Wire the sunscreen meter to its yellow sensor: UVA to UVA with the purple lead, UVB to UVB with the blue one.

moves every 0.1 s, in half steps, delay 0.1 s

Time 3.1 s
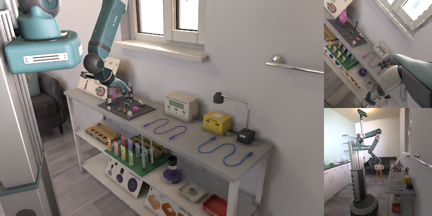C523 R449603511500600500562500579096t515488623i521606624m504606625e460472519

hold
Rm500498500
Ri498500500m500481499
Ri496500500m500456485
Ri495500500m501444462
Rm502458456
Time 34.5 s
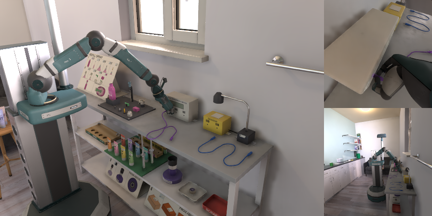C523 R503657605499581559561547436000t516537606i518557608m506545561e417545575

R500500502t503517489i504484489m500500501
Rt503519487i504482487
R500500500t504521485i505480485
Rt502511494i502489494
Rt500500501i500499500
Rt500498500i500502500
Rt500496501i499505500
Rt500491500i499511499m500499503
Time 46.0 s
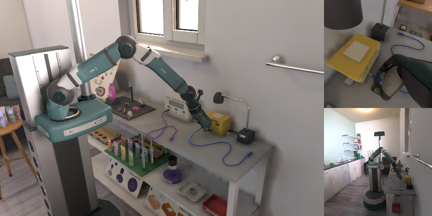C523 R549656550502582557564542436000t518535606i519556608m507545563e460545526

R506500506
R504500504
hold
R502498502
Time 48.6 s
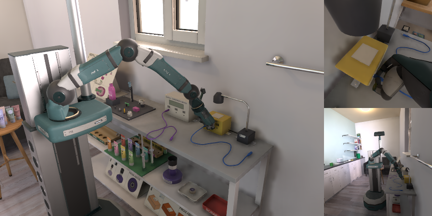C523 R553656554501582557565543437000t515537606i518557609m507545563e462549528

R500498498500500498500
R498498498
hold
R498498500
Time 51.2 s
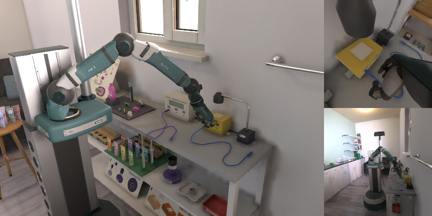C523 R545649547483588544576540449015t517526607i517568608m507543574e458542525

R471494486478420526500
R477498490482420526500
R479500492486420527500
R481500491490420527500
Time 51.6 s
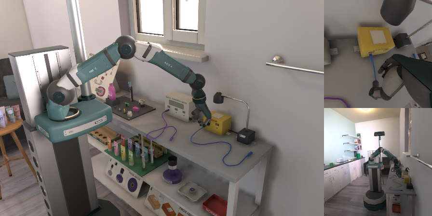C523 R537647542451586509586550491015t517526607i517568608m507543574e461546525

R481500491496420526500
R479500492498420526500
R479500492502420526500
R479502492506420528500
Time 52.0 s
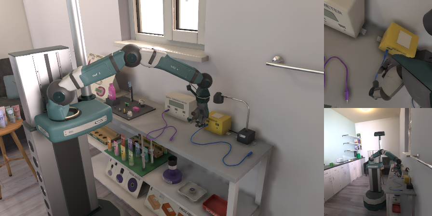C523 R532647538441574467561567542015t517526607i517568608m507543574e466557527

R479502492510420529500
R479502494512422529500
R479500494516424529500
R477500492520424530500
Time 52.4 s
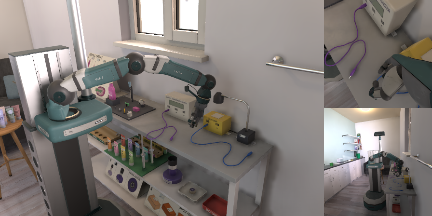C523 R529647536453567443518571568015t517526607i517568608m507543574e468564529

R477502492523424532500
R475500492527426534500
R473500490531430534500
R467502487533432534500
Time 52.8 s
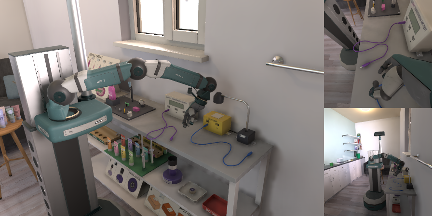C523 R524647533476571434454552572015t517526607i517568608m507543574e470571531

R459504483537436535500
R452506482537442533500
R448512480534452529500
R457518487526468522500
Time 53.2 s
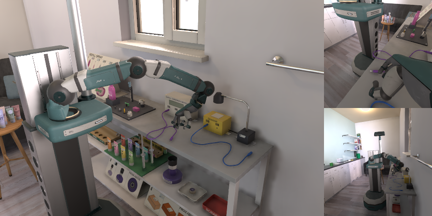C523 R515649530485583446416518550015t517526607i517568608m507543574e468566530

R474522498513484511500
R486522505504494504500
hold
R498502500500500500500
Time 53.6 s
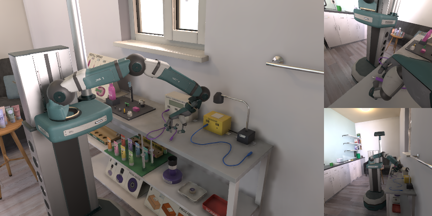C523 R510653530485586452409507541015t517526607i517568608m507543574e468566530

hold
hold
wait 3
R492516507500498500500
R485532515500496500500
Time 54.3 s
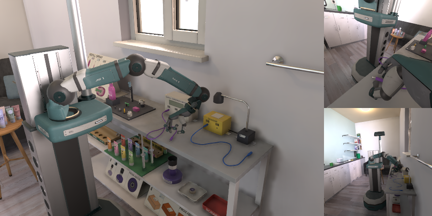C523 R510654530485586452409507541015t517526607i517568608m507543574e468566530

R485538517500496500500
R489536513500496500500
R492530505
R498524500
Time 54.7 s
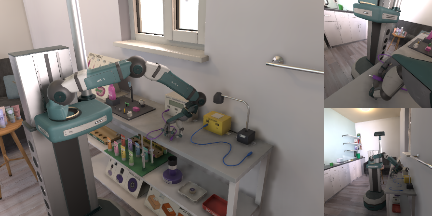C523 R507663533486586451408507538015t517526607i517568608m507543574e469569533

R500512500
hold
hold
Rt501504500i500496501
hold
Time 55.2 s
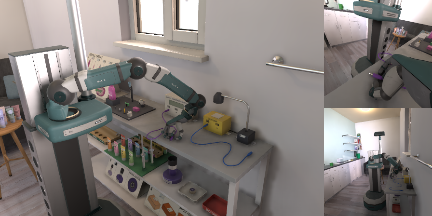C523 R507664533486586451408507538014t517527607i517567607m507543574e469570533

Rt501504500i501496501
Ri500495500
Rt500502500i500495500
Rt499498500i500495500
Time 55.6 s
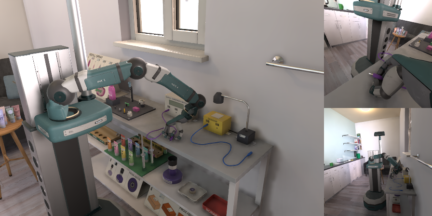C523 R507664533486586451408507538007t518531607i518562607m507543574e469570533

Rt500496500i501495501
Ri501496501
Rt500498500i500495501
Ri500495500
